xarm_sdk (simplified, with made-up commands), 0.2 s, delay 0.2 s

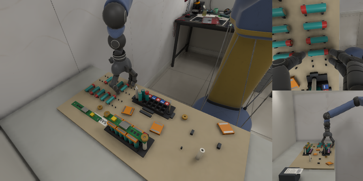R 679 -657 35, -2 1 -100, -95 31 2, 74, tips 0 -49 177, 15 47 178, -15 47 178. Base. Camera 1147 -312 529, -64 -37 -67, -46 88 -5
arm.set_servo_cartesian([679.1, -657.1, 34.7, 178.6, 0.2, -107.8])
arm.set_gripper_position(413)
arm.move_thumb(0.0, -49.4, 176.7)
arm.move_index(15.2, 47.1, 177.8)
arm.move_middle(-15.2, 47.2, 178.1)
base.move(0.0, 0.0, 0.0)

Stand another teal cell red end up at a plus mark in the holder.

arm.set_servo_cartesian([678.2, -656.8, 33.8, 178.3, 0.3, -107.8])
arm.set_gripper_position(346)
arm.move_thumb(0.0, -41.9, 176.1)
arm.move_index(15.2, 40.6, 178.0)
arm.move_middle(-15.2, 40.8, 177.4)
